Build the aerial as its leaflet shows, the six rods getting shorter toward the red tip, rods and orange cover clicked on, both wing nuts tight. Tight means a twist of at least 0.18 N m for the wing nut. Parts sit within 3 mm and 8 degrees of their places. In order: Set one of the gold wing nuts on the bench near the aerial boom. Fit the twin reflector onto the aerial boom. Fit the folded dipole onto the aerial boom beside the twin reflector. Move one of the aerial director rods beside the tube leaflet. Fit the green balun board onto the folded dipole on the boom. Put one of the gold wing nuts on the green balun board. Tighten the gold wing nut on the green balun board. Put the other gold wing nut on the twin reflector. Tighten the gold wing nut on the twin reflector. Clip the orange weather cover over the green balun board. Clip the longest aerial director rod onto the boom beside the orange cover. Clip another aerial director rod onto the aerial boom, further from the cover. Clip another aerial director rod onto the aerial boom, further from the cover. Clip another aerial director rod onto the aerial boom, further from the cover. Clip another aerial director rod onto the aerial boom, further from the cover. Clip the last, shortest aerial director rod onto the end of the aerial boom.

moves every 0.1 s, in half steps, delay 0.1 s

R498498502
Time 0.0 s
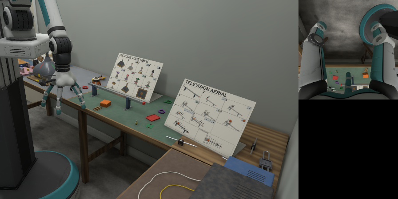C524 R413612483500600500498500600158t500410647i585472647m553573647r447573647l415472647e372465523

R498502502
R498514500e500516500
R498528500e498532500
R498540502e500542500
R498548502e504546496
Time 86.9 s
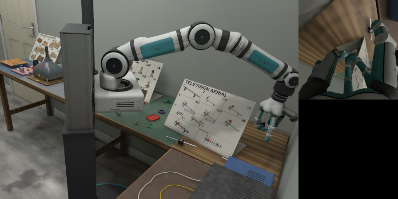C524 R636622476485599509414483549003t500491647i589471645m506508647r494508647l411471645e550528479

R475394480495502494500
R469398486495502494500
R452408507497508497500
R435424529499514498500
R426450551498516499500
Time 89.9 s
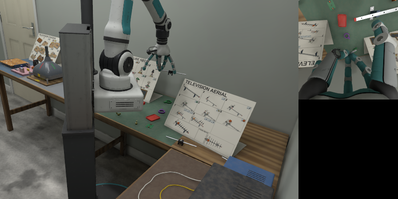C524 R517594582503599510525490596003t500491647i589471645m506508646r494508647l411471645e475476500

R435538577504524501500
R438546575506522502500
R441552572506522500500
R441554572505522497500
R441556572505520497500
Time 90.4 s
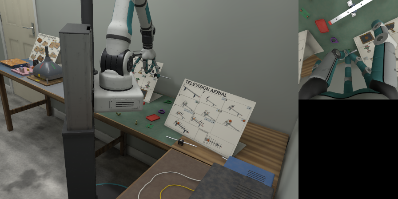C524 R500607603507599511546487588003t500491647i589471645m506508646r494508647l411471645e476481518

R443558571506518500500
R449564566506516500500
R455574560505514497500
R463586547504510499500
R473596536
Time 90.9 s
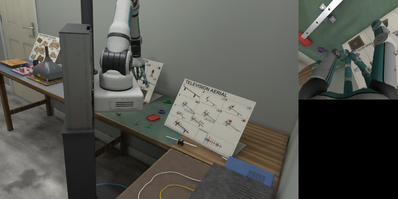C524 R487624619510599513557483580003t500491647i589471645m506508646r494508647l411471645e474490536

R485602521502502501500
R495606511
R499602504
R501592498
R503572497
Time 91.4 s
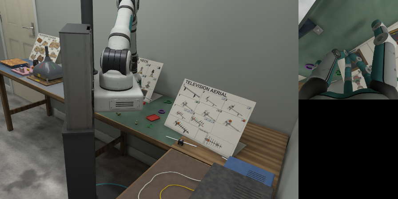C524 R483653624510599514559483579003t500491647i589471645m506508646r494508647l411471645e473506554

R501552496
R501528498
R500510500
hold
hold
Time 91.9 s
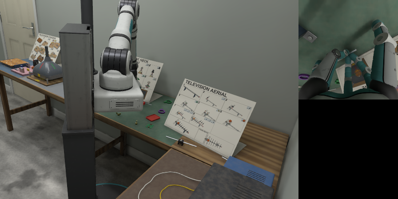C524 R484663624510598514558483579003t500491647i589471645m506508646r494508647l411471645e474515561

Rt499509495m495495496r504496497
hold
hold
hold
hold
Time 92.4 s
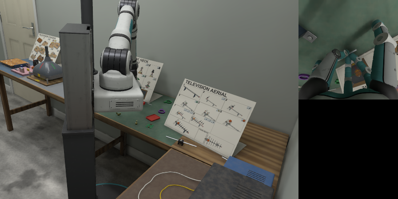C524 R484663624510598514558483579003t500492647i589471645m506508646r494508647l411471645e474514561

R503498497
hold
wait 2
Rt500504497m498497498r502498498
Rt500499500m500499500r500499500
Rm500501500r500501500
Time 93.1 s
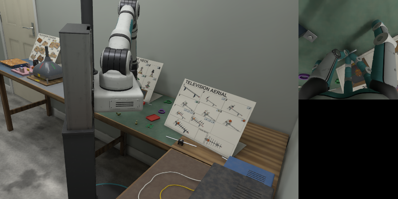C524 R484663624510598514558483579004t500491647i589471645m507509647r493508647l411471645e474514560

Rm500501500r500501500
Rt500499500m501501500r500501500
Rm501501500r499501500
Rt500495500i502499499m503504500r497504500l498500499
Rt500492499i512496494m504506499r497505499l488496494
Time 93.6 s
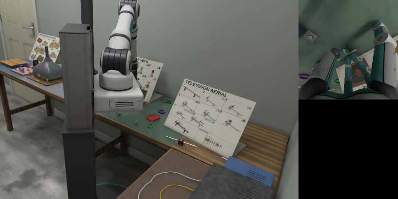C524 R484663624510598514558483579008t500489647i589471645m508510647r492510648l411471645e474514560

Ri513496492m503505500l484495491
Rt500496500i513496492m501502500
Ri512496491l488496491
Ri510497492l490497492
Ri508497493
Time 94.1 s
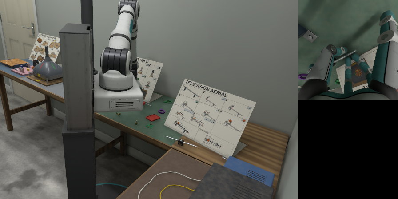C524 R484663624510598514558483579019t500482647i607465634m511514647r489514647l392465633e474514560

Ri505498495
Rl498499498
Rl499500499
hold
R499486498
R499460496498498499500l498499498
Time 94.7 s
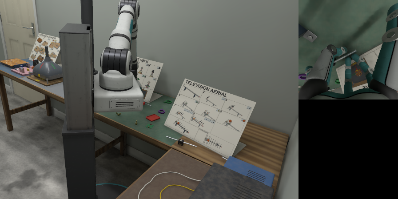C524 R484663624510598514558483579019t500482647i612463629m510514646r489514647l388464630e474514560

R504436487495492503500
R512420472489486507500
R518414460484484510500l499500499
R520416454482482511500
R516438459485484508500
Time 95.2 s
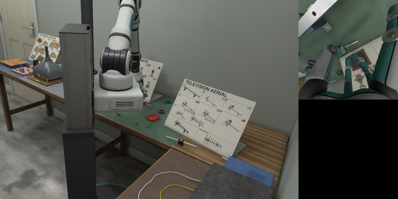C524 R487643617504600506550493586019t500482647i612463629m510514646r489514647l387463629e477500548

R512470468490490505500
R508490481493496502500
R504496493
hold
hold
